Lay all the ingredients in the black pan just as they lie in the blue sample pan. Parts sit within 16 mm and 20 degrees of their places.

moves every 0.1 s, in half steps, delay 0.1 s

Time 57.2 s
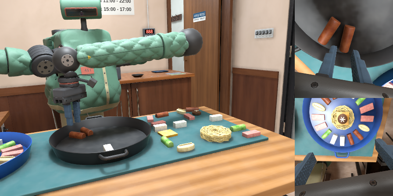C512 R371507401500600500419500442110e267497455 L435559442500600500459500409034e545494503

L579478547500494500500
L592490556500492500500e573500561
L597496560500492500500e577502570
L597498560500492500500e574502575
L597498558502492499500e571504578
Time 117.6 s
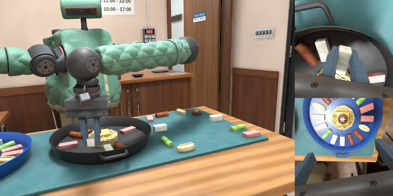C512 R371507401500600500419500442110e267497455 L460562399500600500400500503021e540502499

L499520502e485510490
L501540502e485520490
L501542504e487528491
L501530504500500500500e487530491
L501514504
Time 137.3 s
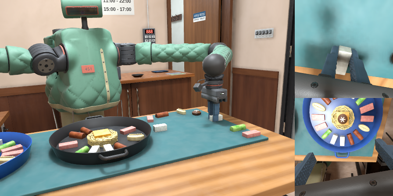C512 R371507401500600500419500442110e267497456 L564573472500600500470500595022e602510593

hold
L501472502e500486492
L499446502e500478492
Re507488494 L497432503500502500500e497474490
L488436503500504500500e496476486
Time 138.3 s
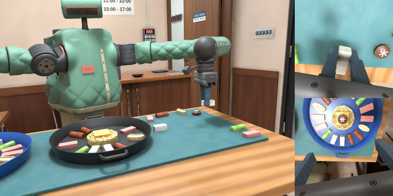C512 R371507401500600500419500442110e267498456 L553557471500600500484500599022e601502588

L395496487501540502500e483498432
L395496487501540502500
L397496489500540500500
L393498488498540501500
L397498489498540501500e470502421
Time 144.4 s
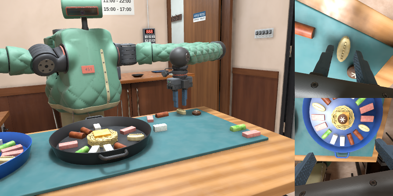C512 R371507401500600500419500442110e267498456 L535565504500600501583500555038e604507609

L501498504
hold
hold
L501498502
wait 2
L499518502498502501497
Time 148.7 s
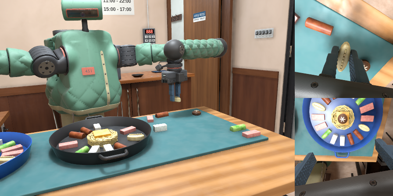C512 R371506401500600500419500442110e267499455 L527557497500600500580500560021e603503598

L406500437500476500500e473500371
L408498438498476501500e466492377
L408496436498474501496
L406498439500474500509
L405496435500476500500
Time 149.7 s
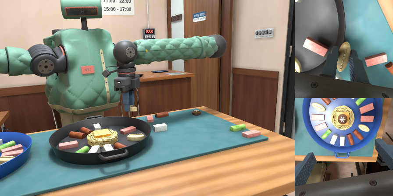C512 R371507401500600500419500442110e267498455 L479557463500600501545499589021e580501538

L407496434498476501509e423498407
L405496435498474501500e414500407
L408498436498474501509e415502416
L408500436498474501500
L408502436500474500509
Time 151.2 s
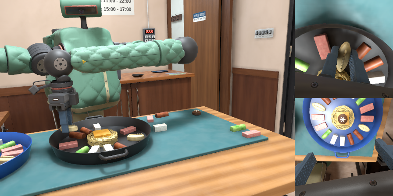C512 R371507401500600500419500442110e267496456 L433562430500600500504500600022e539502498

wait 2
L501494504
hold
L501496502
hold
L501500502
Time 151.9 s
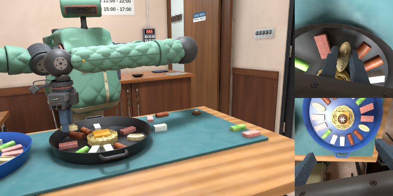C512 R371507401500600500419500442110e267496456 L433562430500600500504500600022e539502498

L501520504
L501540504
L501544504
L501530502
L499516502
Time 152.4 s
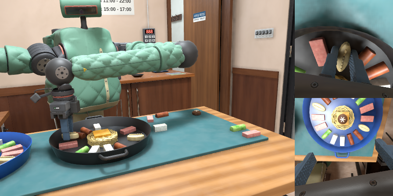C512 R371507401500600500419500442110e267496456 L433570430500600500504500600022e539506498

L499506502498498501510
hold
L501498504500500500500
L501498504
L501498502
hold
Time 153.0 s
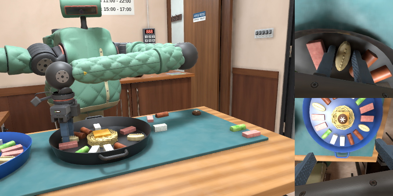C512 R371507401500600500419500442110e267496456 L433572430500600500504500600032e539508498

hold
hold
hold
L501472504
L501448504
L504436505e495470497
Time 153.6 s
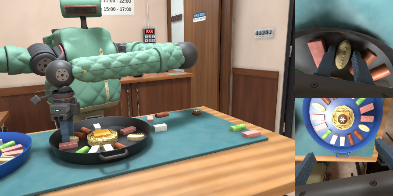C512 R371507401500600500419500442110e267496456 L433568430500600500504500600032e539507498

L509444510500498500503e501470502
L527452524500494500500
L548462539500490500500
L568476552500488500500
L580492563500486500500
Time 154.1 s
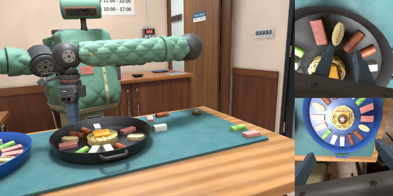C512 R371507401500600500419500442110e267497455 L440556435500600500499500600035e545500503

L586498570500486500500e574504558
L583498568500486500500e568500560
L583498568502484499500e567502564
L584502570502484499500e572510574
L583494568500484500500e566506575
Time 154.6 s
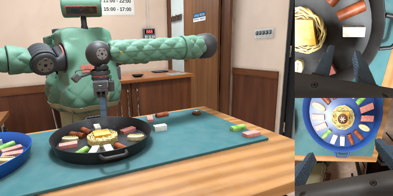C512 R371507401500600500419500442110e267497456 L462557453500600500485500599035e565499520

L585496568500484500500e566502581
L585496568502486499500
L586496570502484499500
L583496568502484499500
L586498570500484500500
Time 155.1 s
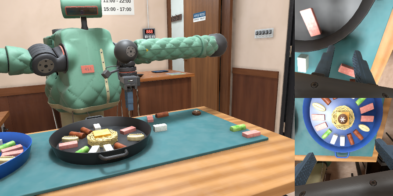C512 R371507401500600500419500442110e267497456 L484556470500600500471500596035e583499543

L585498568500486500500e547506597
L585500568500486500500e545504602
L585502568502484499500e541502605
L581510567502484499500e534512601
L572518557500488500500e524516589
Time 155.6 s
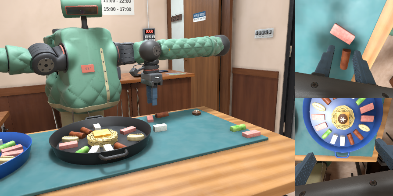C512 R371507401500600500419500442110e267497456 L506557487500600500458500591035e596500571

L556528547500490500500
L538536531
L516530514
L504520505
hold
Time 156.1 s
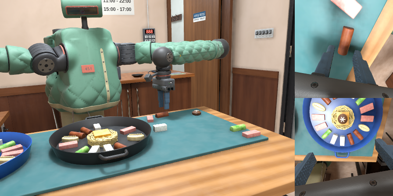C512 R371507401500600500419500442110e267497456 L516565495500600500453500588035e601505588

L501498502500498500500
hold
hold
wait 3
L499498502
hold
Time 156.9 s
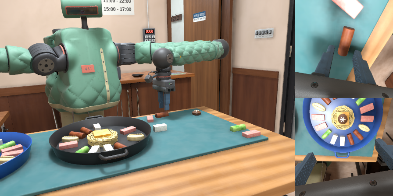C512 R371507401500600500419500442110e267497456 L516565495500600500452500588035e601505589

hold
hold
L501516502500502500497
L501534502
L501536504
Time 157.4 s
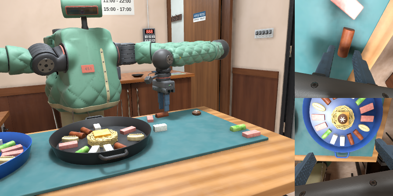C512 R371507401500600500419500442110e267497456 L516568495500600500453500588032e601506588

L501524504500500500497
L501512502
L499506502498500501497
hold
L501500504500500500497
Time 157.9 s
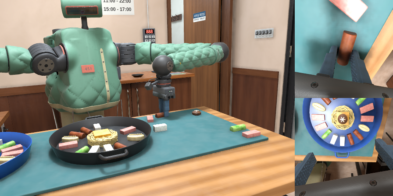C512 R371507401500600500419500442110e267497456 L516573495500600500453500588026e601509588

hold
L501498502500500500497
hold
hold
Re505492495 L501472502e498482492
L501446502
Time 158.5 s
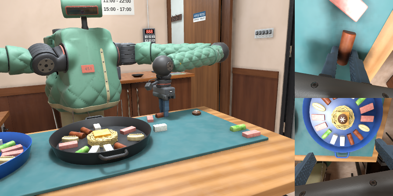C512 R371507401500600500419500442110e267497456 L516573495500600500453500588021e601510588

L498430499
L496438493500504500500
L490446470500510500500
L481462447500518500500
L473478423500526500500
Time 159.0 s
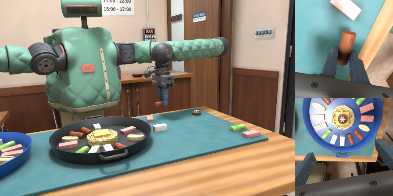C512 R371507401500600500419500442110e267497456 L515559492500600500456500590021e600502585

L467490410500532500500e470496398
L463498402500534500500e465498394
L463498404498534499500e462500400
L463498404498534499500e455504398
L465496402498534501500e452504401
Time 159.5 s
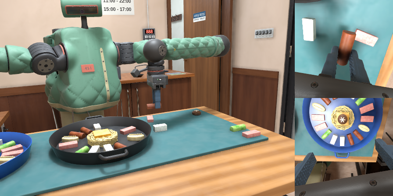C512 R371507401500600500419500442110e267497456 L507557469500600501482499598021e593500561

L465496402498532501500e449506404
L465498402498534501500e445508405
L465498402498534501500e442506408
L465498402498534501500e441506414
L465502402498534501500e434512412
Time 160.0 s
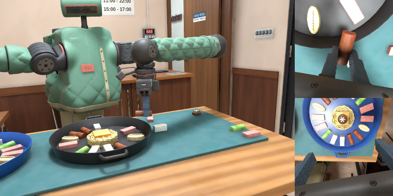C512 R371507401500600500419500442110e267497456 L497556443500600501512499599021e580500538

L465502404498534499500e434508419
L471510417498528499500
L475518432498524501500
L487520460498514501500
L496518485498506501500
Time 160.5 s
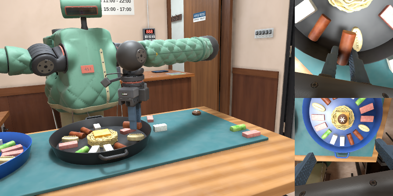C512 R371507401500600500419500442110e267497455 L489559419500600501539499592021e566502520

L501510498
hold
L501496502498500499500
hold
hold
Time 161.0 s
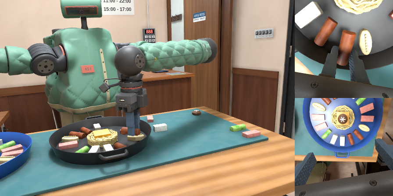C512 R371507401500600500419500442110e267497456 L488562417500600500541500591021e564504518

hold
hold
hold
L501496504
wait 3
L501520504
L501542504
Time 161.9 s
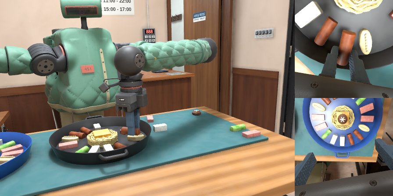C512 R371507401500600500419500442110e267497455 L488562417500600500541500591021e564504519

L501546502
L501530502e489520489
L501516502e489510489
L499506504500500500506
hold
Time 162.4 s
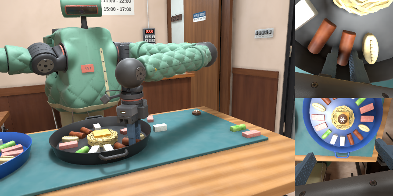C512 R371507401500600500419500442110e267497456 L488571417500600500541500591021e564508518

hold
hold
hold
hold
L501474502
L501450502
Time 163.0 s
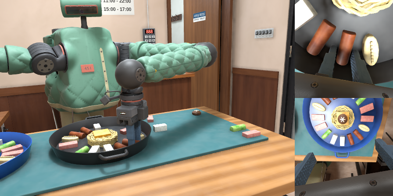C512 R371507401500600500419500442110e267497456 L488572417500600500541500591027e564509518

L505436503
L514440505500498500510
L536452509501492502500e509476510
L561464512500486500500e521482523
L587478515500480500500e530494533
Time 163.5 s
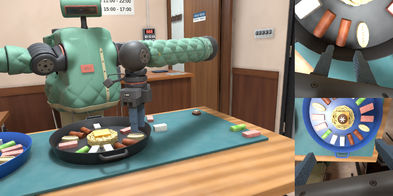C512 R371507401500600500419500442110e267497456 L493558418500600500538500593037e566502520

L602490518500476500500
L612496517500474500500
L611498517500474500500
L609498520500474500500e533508543
L611498519500474500500e531504543
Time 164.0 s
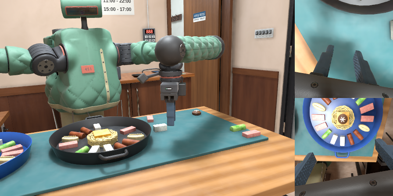C512 R371507401500600500419500442110e267497455 L520557421500600500517500599037e577501533

L609496518500476500500e525502537
L611500519500474500500e522504533
L612496517499474498500
L613496519499474498500
L609496520500474500500
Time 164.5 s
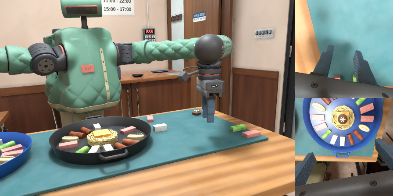C512 R371507401500600500419500442110e267497456 L549557425500600500494500600037e585501546

L613498519500474500500e513506523
L611504517500474500500e510502522
L607508518499476498500
L596518517499478498500
L574528513500482500500
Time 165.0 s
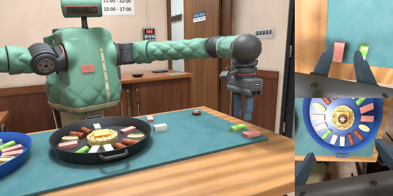C512 R371507401500600500419500442110e266497456 L578558430500600500471500596037e590502556

L548534510500488500500
L522530506
L507518504
hold
hold
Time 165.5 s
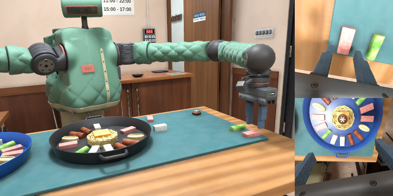C512 R371507401500600500419500442110e266498456 L587566431500600500464500593037e591506558

hold
hold
L499498502
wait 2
L499498502
hold
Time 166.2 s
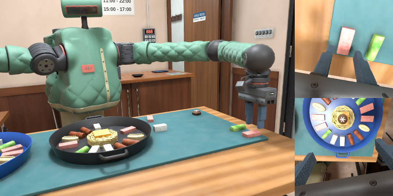C512 R371507401500600500419500442110e266498456 L586566431500600500464500593037e591506558

hold
L501514502500500500497
L501532502500500500496
L501536502e492518488
L501524502498502501497
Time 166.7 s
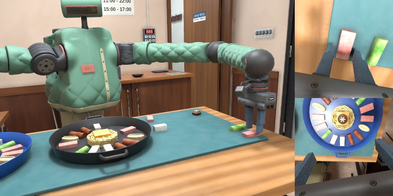C512 R371507401500600500419500442110e266498456 L586570431500600500464500593033e591508558

L499510504
L499504504500500500497
hold
L501500502500500500497
hold
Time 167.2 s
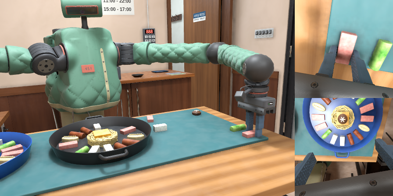C512 R371507401500600500419500442110e266498456 L586573431500600500465500594025e591509558

L501498502500500500497
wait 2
L501472502
L499446502
L495432504
Re507490494 L487436506e495474489
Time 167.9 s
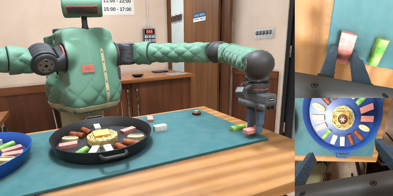C512 R371507401500600500419500442110e266498456 L586568430500600500465500594024e591507558

L467444507
L442460508
L415478509
L399492511e490498480
L390498514
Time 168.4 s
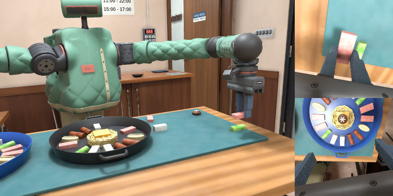C512 R371507401500600500419500442110e266498456 L575557432500600500465500594024e591502558

L387496512
L389496512
L392496513e484502465
L388498514e482502464
L389496512e478502458
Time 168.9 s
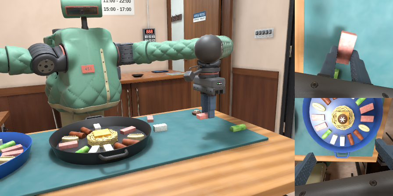C512 R371507401500600500419500442110e266497456 L546557434500600500465500594024e589501554

L390502514e475512453
L391492511e475502455
L390498514500498500500e473500454
L392498513
L392502513
